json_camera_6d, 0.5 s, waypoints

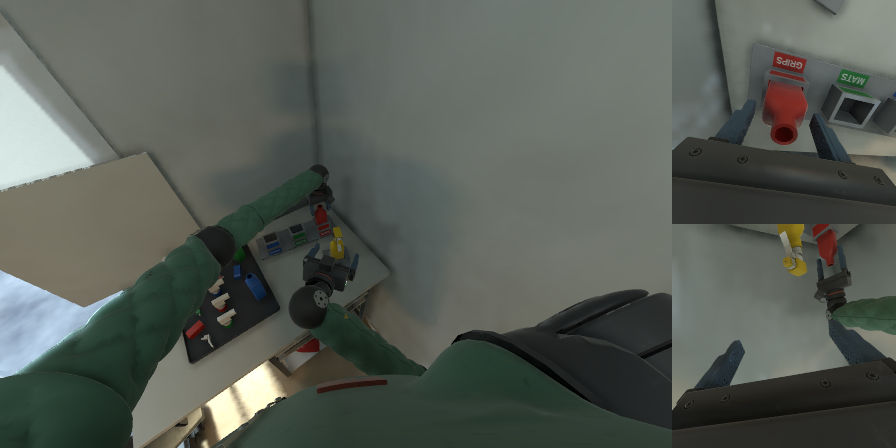R 1 86 659, 28 -44 86, -95 -23 19, 110. L -75 -65 1078, -1 65 76, -90 32 -29, 71. Base. Camera 901, 0 -66 -75
{"right": {"position": [0.001, 0.086, 0.659], "rotation": [-0.110, 0.871, 0.480, -0.955, -0.227, 0.193], "gripper": 0.110}, "left": {"position": [-0.075, -0.065, 1.078], "rotation": [0.436, 0.684, -0.586, -0.900, 0.323, -0.292], "gripper": 0.071}, "base": [0.000, 0.000, 0.000]}

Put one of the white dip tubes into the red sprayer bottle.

{"right": {"position": [0.001, 0.087, 0.659], "rotation": [-0.110, 0.871, 0.479, -0.955, -0.227, 0.193], "gripper": 0.110}, "left": {"position": [-0.109, -0.107, 0.996], "rotation": [0.443, 0.679, -0.585, -0.896, 0.333, -0.292], "gripper": 0.031}, "base": [0.000, 0.000, 0.000]}
